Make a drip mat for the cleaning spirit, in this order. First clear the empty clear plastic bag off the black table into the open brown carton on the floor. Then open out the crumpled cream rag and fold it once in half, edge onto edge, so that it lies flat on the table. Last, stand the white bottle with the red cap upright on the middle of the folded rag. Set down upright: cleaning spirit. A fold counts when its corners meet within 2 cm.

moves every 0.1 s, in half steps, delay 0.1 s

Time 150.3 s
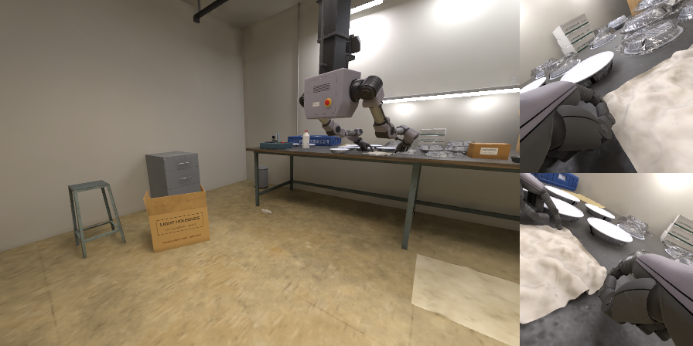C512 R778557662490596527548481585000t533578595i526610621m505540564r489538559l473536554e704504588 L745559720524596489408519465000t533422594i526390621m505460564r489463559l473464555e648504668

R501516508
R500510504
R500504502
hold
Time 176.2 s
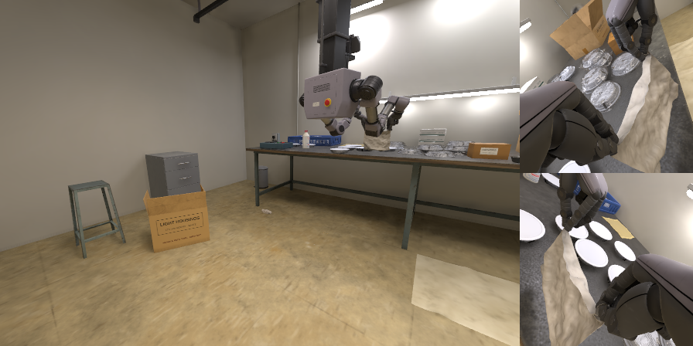C512 R755505659501599510518490598000t517552620i522560627m505546621r488543556l472540551e693503600 L728505697509600498402510517000t514457625i521449626m505454624r488457555l472460550e652503659

hold
hold
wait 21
R502504500 L500504500
R502512500 L502512500
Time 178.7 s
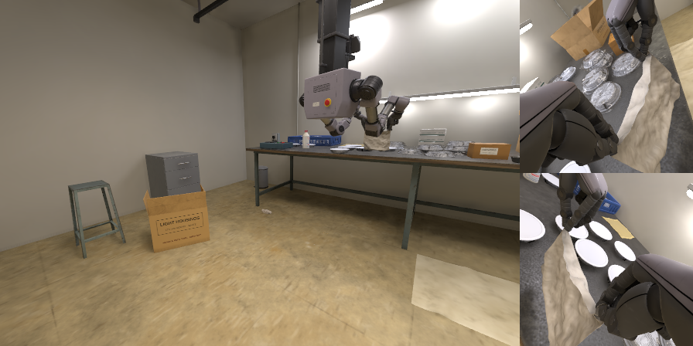C512 R755505659501599510518490598000t517552620i522560627m505546621r488543556l472540551e693503600 L728505697510599498402510517000t514457625i521449626m505454624r488457555l472460550e652504659

R502522500 L502522500
R502530502500500498500 L502530502
R503536504 L503536504
R507540505 L507542505500500498500
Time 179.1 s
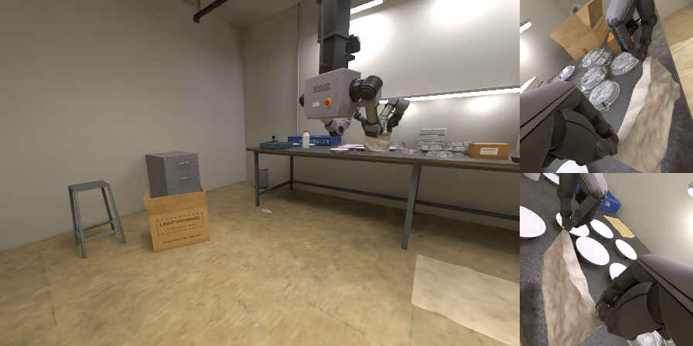C512 R755509659502599510518490598000t517552620i522560627m505546621r488543556l472540551e692505599 L728509698510599498402510517000t514457625i521449626m505454624r488457555l472460550e651505658

R513540508502500500500 L511540507
R517536510 L515536510500500498500
R520532515502500498500 L520532515498500498500
R524528517504500499500 L524528517499500496500
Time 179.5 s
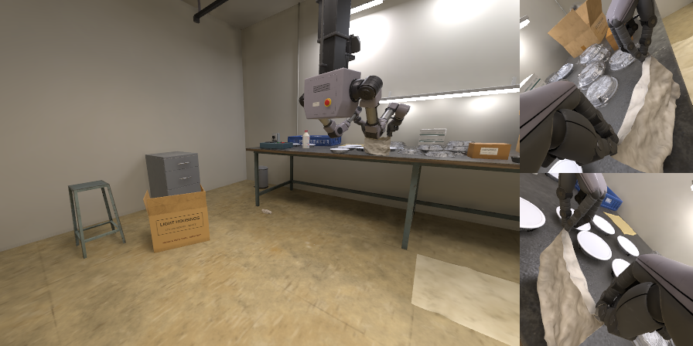C512 R758519661502599511518489598000t517552620i522560627m505546621r488543556l472540551e692506597 L731519699511599498402511518000t514457625i521449626m505454624r488457555l472460550e649507660

R526526519 L526526519
R530526518504500499500 L528526520500500496500
R532526520 L530526522500500496500
R530524520504500499500 L530526522500500496500
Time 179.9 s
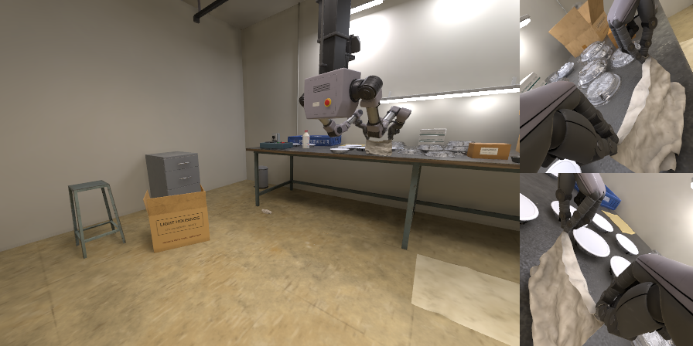C512 R764525665503599513517486598000t517552620i522560627m505546621r488543556l472540551e696504597 L737524704514599497403514518000t514457625i521449626m505454624r488457555l472460550e650505663

R530522522 L530524522501500494500
R530526520504500499500 L530524522499500494500
R530526520506500499500 L530524520499500494500
R530526520506502499500 L528526520501500494500
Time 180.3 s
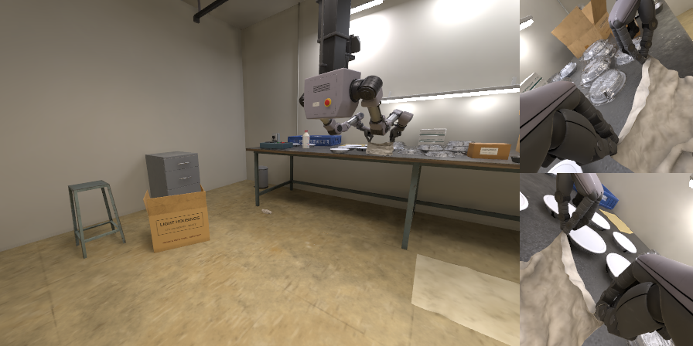C512 R771530670503599516517484597000t517552620i522560627m505546621r488543556l472540551e701500597 L744530708517598497403517518000t514457625i521449626m505454624r488457555l472460550e652500668

R526524517506502499500 L526524519501500494500
R523520513504500499500 L522520517
R515514510504500499500 L515514512499498496500
R511508507 L511510505
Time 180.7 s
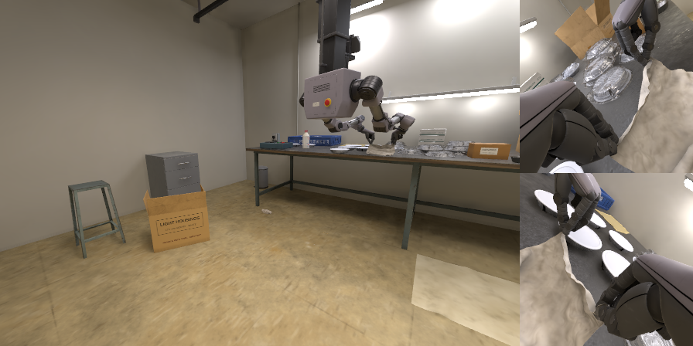C512 R776535673503598519517480596000t517552620i522560627m505546621r488543556l472540551e705495597 L749535712520598496404520518000t514457625i521449626m505454624r488457555l472460550e654496671

L504506502
hold
R500500500
hold
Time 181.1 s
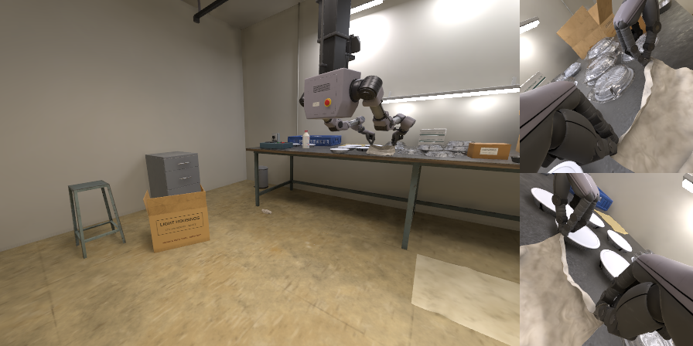C512 R777535674504598520518479596000t517552620i522560627m505546621r488543556l472540551e706494598 L750536713521598496404521517000t514457625i521449626m505454624r488457555l472460550e654495672

hold
hold
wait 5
R496502498 L497502496
R491504493498500500500 L491504491
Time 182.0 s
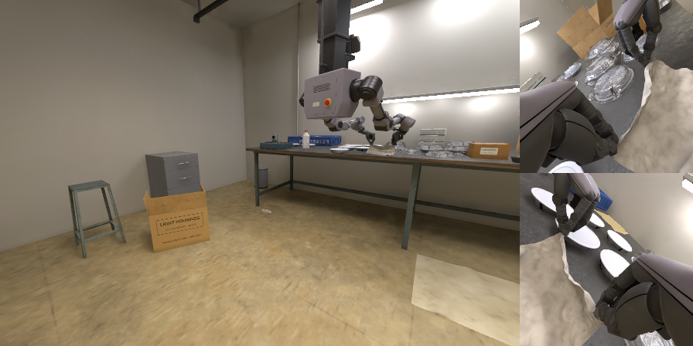C512 R777536674504598520518479596000t517552620i522560627m505546621r488543556l472540551e706495598 L750536713521598496404522517000t514457625i521449626m505454624r488457555l472460550e654495672

R484508484494500501500 L484508482500502502500
R476512479492500503500 L479512477
R471514474490500501500 L475516471502500502500
R467518472490500503500 L472518466
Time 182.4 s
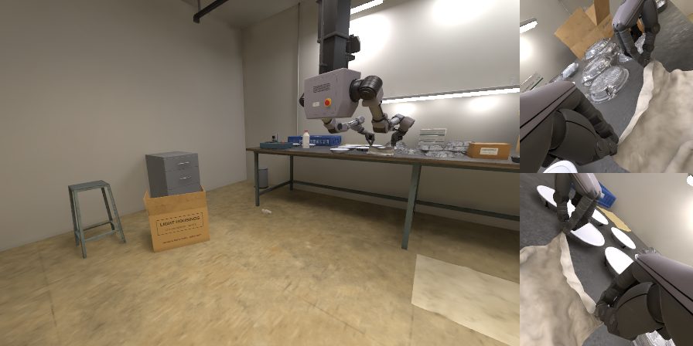C512 R773537670503599516518484597000t517552620i522560627m505546621r488543556l472540551e701501596 L746537709520598496404521518000t514457625i521449626m505454624r488457555l472460550e650502667

R468522470490500503500 L470522466500500502500
R469524472488500502500 L472524468500500502500
R471524474488502502500 L475524473
R471522476490502503500 L475524473500500504500
